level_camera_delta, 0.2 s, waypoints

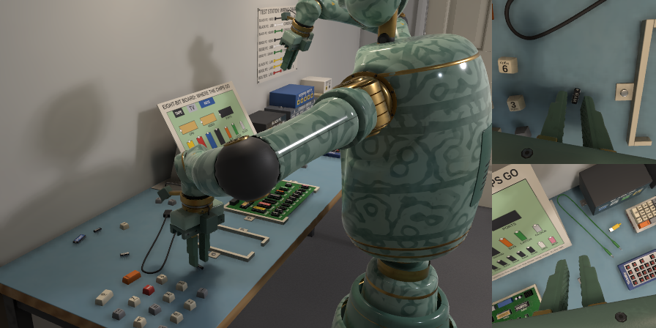R 134 240 1607, -30 91 30, 65 -4 76, 14. L -100 545 905, -1 100 0, 69 1 72, 18. Base. Camera 574, 0 34 94, 100 0 0

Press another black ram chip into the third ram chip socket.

R500500500 L500499500500500500500 B500500500
